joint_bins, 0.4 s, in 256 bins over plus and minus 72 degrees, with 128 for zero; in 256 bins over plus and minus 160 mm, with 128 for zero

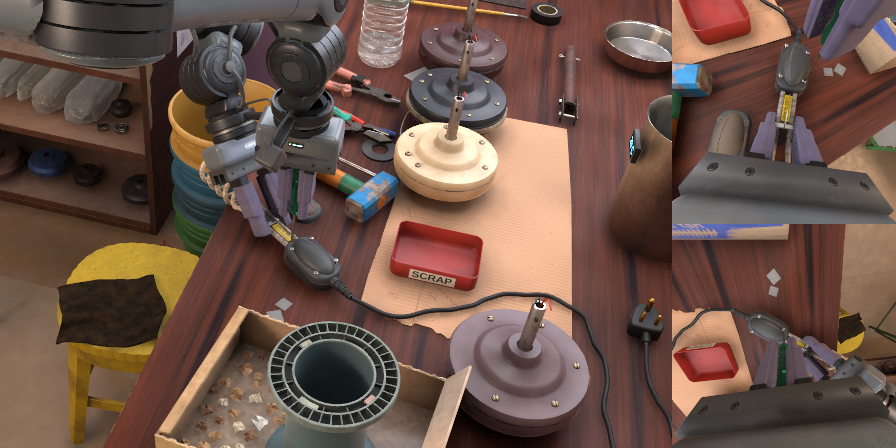R joints 92 -3 -111 77 -70 7 77, 474 52 108, 0 0 -100, -100 -5 0, 13. L joints 68 48 -116 117 -7 -41 -93, 431 103 22, 52 -37 -77, -58 -81 0, 25. Torso joints 490. Camera 642 -720 782, -11 74 -66, 97 23 9

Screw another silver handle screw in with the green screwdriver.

127 128 130 127 126 127 210 1 128 128 128 128 128 128 128 0 127
